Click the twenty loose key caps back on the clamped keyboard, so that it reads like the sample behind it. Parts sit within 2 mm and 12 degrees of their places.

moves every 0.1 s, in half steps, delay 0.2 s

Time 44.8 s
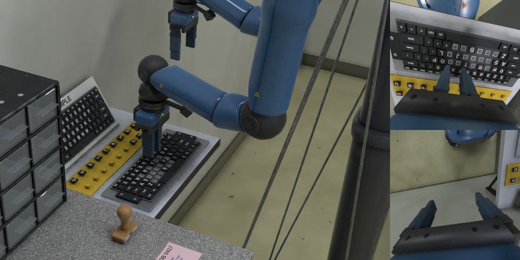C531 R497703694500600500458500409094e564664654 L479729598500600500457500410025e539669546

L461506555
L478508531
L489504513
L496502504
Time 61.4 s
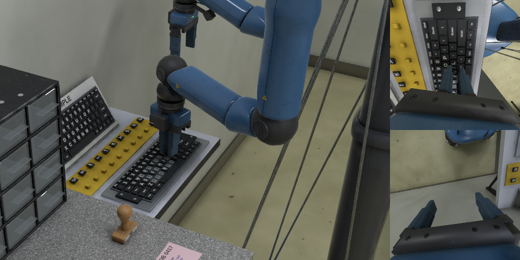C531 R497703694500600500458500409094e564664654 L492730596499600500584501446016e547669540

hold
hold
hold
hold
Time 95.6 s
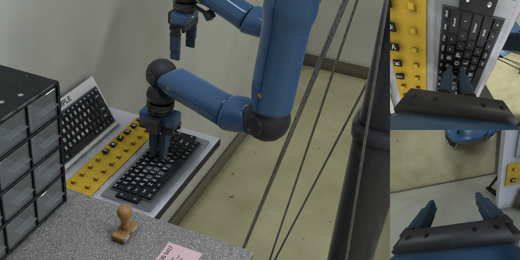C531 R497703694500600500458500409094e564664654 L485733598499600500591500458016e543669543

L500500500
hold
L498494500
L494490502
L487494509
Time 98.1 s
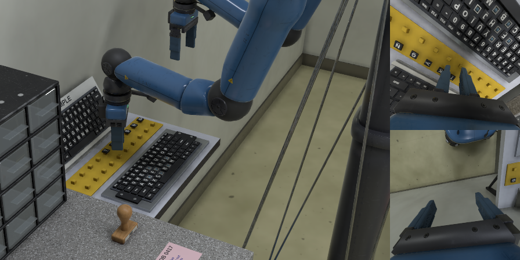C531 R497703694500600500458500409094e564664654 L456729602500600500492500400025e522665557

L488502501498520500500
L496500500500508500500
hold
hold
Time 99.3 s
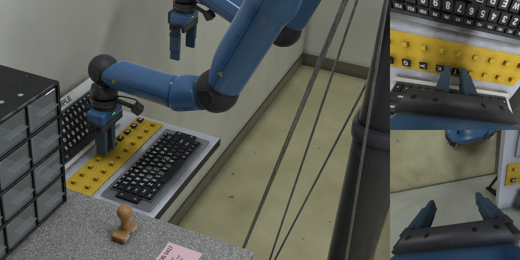C531 R497703694500600500458500409094e564664654 L450734602500600500458500409025e517663559

L500498500
hold
hold
hold
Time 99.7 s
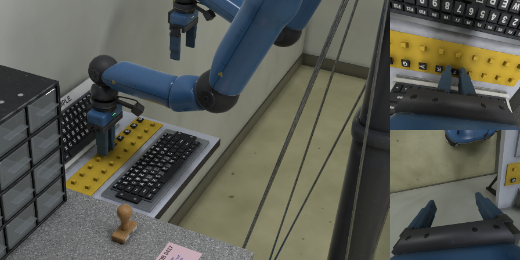C531 R497703694500600500458500409094e564664654 L450734602500600500458500409016e517663559

hold
L502492500
L506482498
L521480487
L542480475
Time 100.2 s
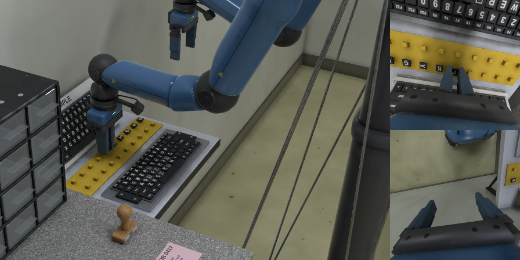C531 R497703694500600500458500409094e564664654 L450732602500600500458500409016e517663559

L562486464
L571490457
L575498455
L575504457
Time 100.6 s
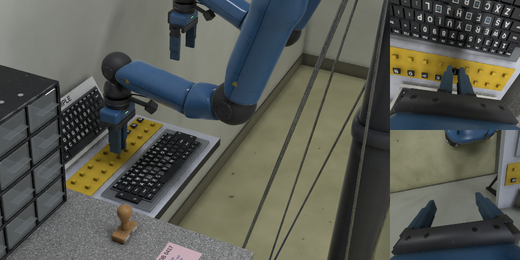C531 R497703694500600500458500409094e564664654 L461729596500600501458500409016e526666553

L564508464
L548510471
L531510482
L515508491
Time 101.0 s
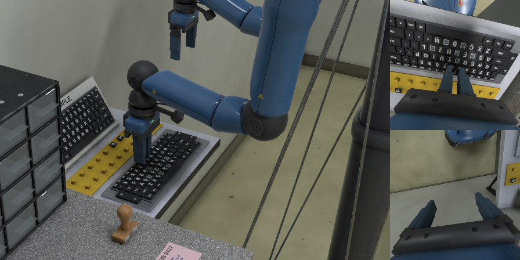C531 R497703694500600500458500409094e564664654 L476730587500600501458500409016e541669543

hold
hold
hold
hold
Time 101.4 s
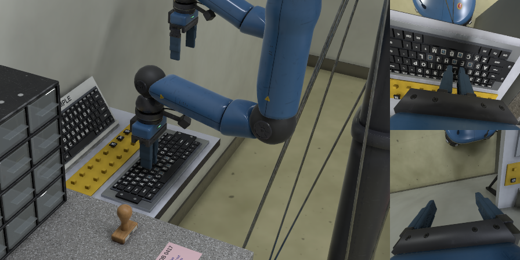C531 R497703694500600500458500409094e564664654 L479731585500600501458500409016e546669541

L502506500
L502510500
L500510500
L500506500500500500509
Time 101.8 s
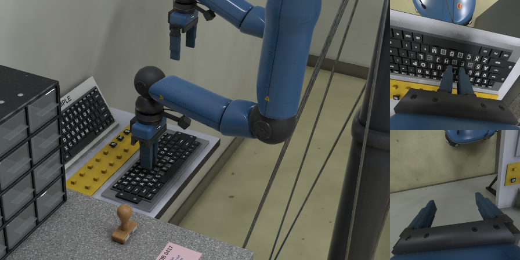C531 R497703694500600500458500409094e564664654 L479732585500600500458500409016e546669541

L500502500
hold
hold
hold
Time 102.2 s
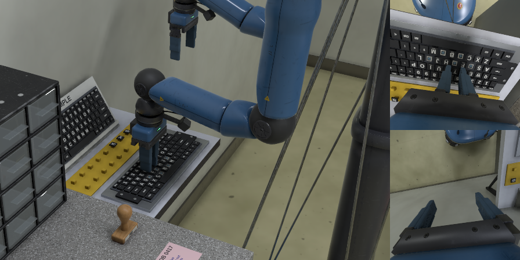C531 R497703694500600500458500409094e564664654 L479733585500600500458500409025e546669541

L500496502
L502490506
L507492514
L509500521
L507508516
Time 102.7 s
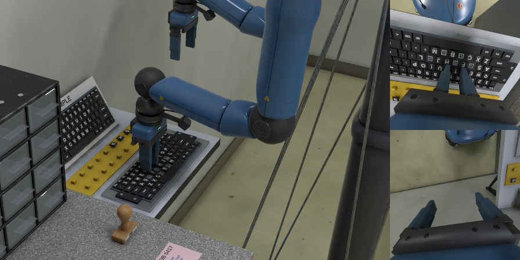C531 R497703694500600500458500409094e564664654 L479732586500600500458500409025e545669541

L502512504
L500508500
hold
L500506500500500500500
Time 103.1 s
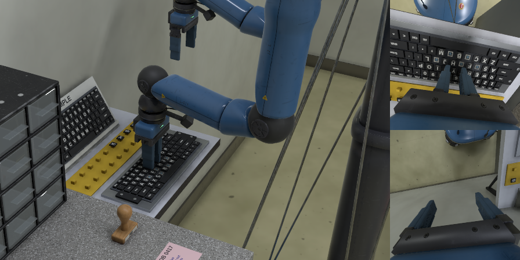C531 R497703694500600500458500409094e564664654 L481733589500600500458500409025e545669541

hold
L500504500
L500496500
L496488502
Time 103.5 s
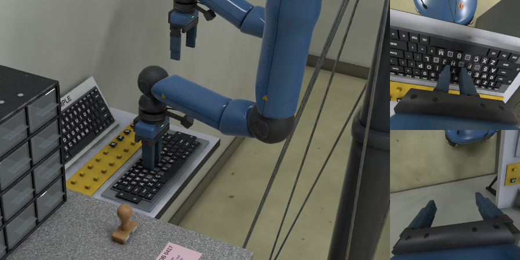C531 R497703694500600500458500409094e564664654 L481733589500600500458500409025e545669541

L481480515
L462478533
L445484546
L433490554
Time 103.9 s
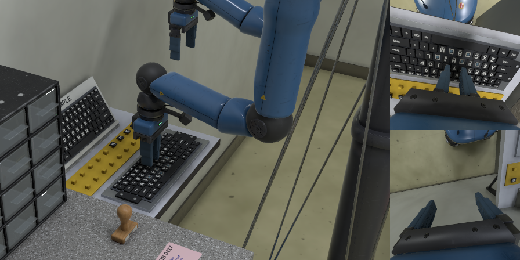C531 R497703694500600500458500409094e564664654 L479731590500600500458500409025e543669543

L430496559
L432500557
L441504548
L454506537
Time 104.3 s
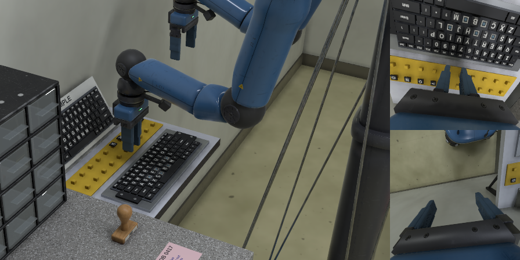C531 R497703694500600500458500409094e564664654 L465728602500600500458500409025e529667553

L473506522
L487504511
hold
hold
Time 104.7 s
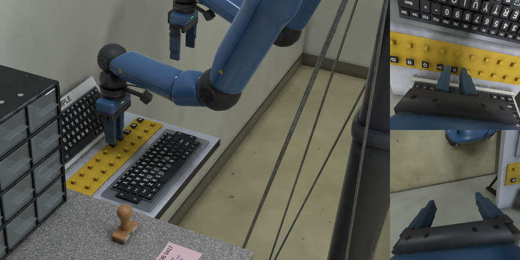C531 R497703694500600500458500409094e564664654 L454730610500600500458500409025e518662562

hold
L500512500
L500522500
L500516500
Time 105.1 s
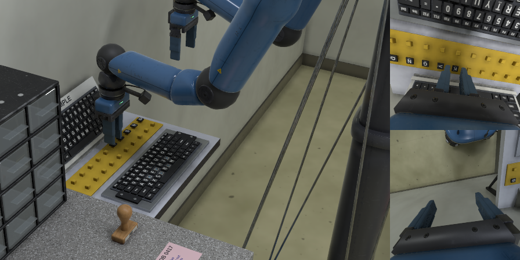C531 R497703694500600500458500409094e564664654 L454730610500600500458500409025e517662562

L500508500
hold
hold
L500498500500500500489
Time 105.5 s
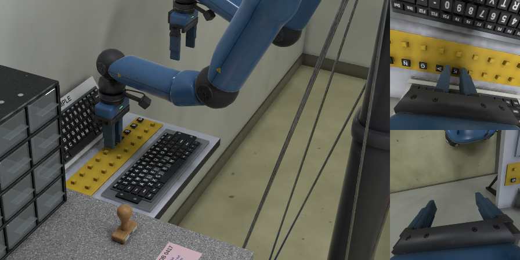C531 R497703694500600500458500409094e564664654 L454734611500600500458500409025e517662563

hold
L500500500
hold
hold
hold
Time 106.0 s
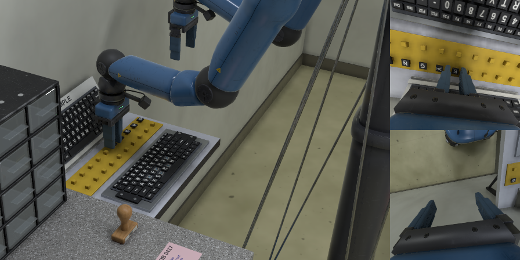C531 R497703694500600500458500409094e564664654 L454734611500600500458500409016e517662563

L500498500
L502490500
L506482498
L527480488
L553482479
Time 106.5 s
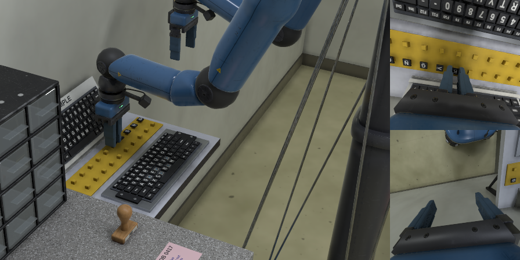C531 R497703694500600500458500409094e564664654 L454732610500600500458500409016e517662563

L576486471
L590490466
L596498464
L594504466
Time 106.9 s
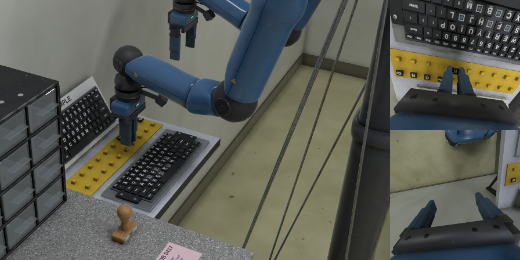C531 R497703694500600500458500409094e564664654 L467729606500600500458500409016e527666556

L580508471
L561512476
L537510486
L518506493
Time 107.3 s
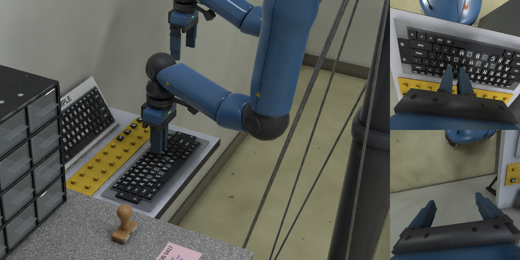C531 R497703694500600500458500409094e564664654 L486730598499600500458500409016e542669544

L506504498
hold
hold
hold
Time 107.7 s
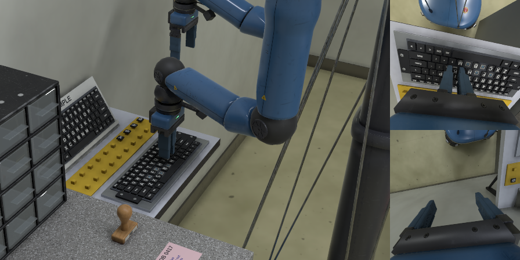C531 R497703694500600500458500409094e564664654 L490731597500600500458500409016e546669540

L500504500
L500510500
L500510500
L500506500500500500509
hold
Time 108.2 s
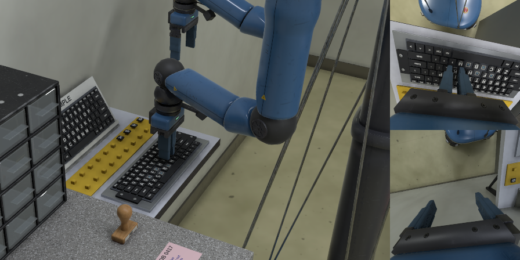C531 R497703694500600500458500409094e564664654 L490732597500600500458500409016e546669540

L500500500
hold
hold
hold
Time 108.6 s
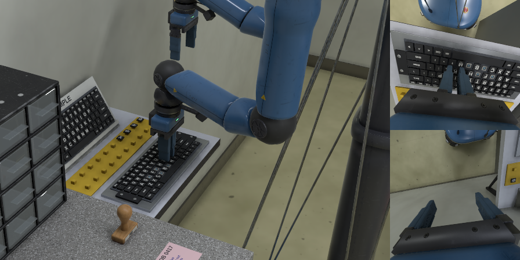C531 R497703694500600500458500409094e564664654 L490733597500600500458500409018e546669540

hold
L500494502
L502490506
L507494516
L511500521
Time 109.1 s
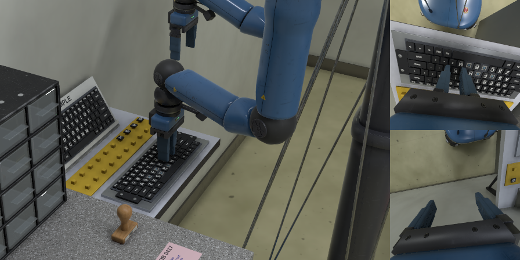C531 R497703694500600500458500409094e564664654 L490732597500600500458500409025e546669540

L509508513
L504512504
L500508500
hold
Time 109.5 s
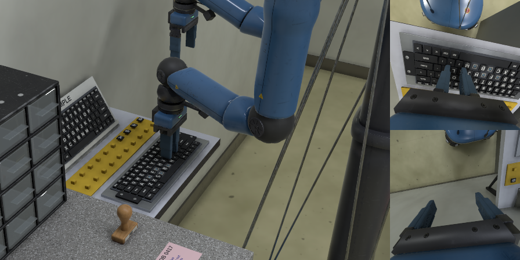C531 R497703694500600500458500409094e564664654 L491733601500600500458500409025e545669541

hold
hold
L500496498
L496488500
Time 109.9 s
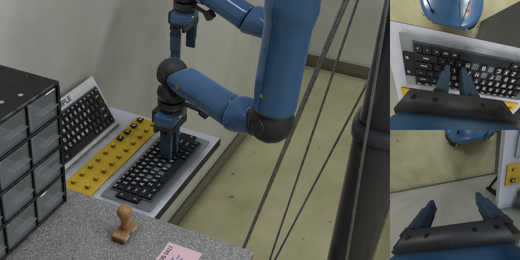C531 R497703694500600500458500409094e564664654 L491733601500600500458500409025e545669542

L475480514
L452478527
L430484539
L417490545
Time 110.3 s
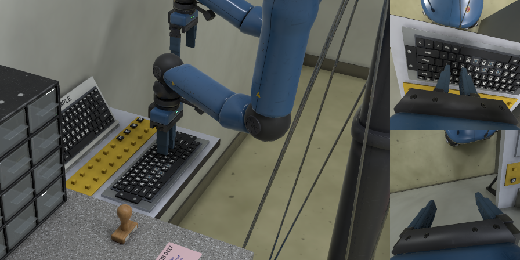C531 R497703694500600500458500409094e564664654 L487730603500600500458500409025e543669543

L411496548
L413500548
L426504541
L444506530
